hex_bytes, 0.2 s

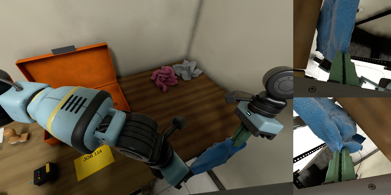R 284 405 169, -20 93 -32, 10 34 93, 2. L 107 406 85, 60 79 -12, 39 -42 -82, 2. Base. Head -6 49. Camera 1306, 0 75 66, 100 0 0

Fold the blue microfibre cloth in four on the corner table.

7E383E8B080C7F67E5F8A7AD7B3892800800800F8C800800800800800
